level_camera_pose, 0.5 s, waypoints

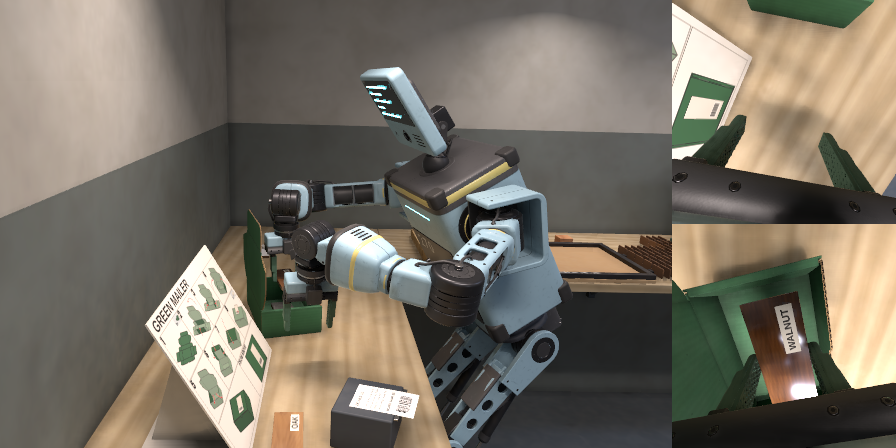R -124 522 1425, 0 100 3, 95 -1 31, 55. L -48 521 1119, -5 98 18, 97 1 24, 85. Base. Camera 631, 1 25 97, 100 -3 0
R469631606500600503595499531055 L488630530495598518597501524085 B500500500

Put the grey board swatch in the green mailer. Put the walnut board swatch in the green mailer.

R470648596500600502595500531045 L486632494497599516599501514085
